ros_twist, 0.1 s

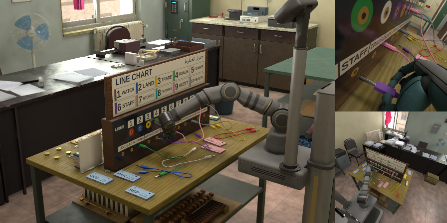R 567 204 67, 40 0 -92, 0 -100 0, 4, tips 15 27 90, 17 48 91, 5 38 52. Base. Camera -739 1845 942, 59 -74 -32, -79 -62 -1

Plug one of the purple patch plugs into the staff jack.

twist: {linear: {x: 0.000, y: 0.000, z: 0.000}, angular: {x: 0.00, y: 0.00, z: 0.00}}
gripper: {position: 0.000}
thumb: {thumb_x: 0.000, thumb_y: 0.000, thumb_z: 0.000}
index: {index_x: 0.000, index_y: 0.000, index_z: 0.000}
middle: {middle_x: 0.000, middle_y: 0.000, middle_z: 0.000}
cmd_vel: {linear: {x: 0.000, y: 0.000}, angular: {z: 0.00}}
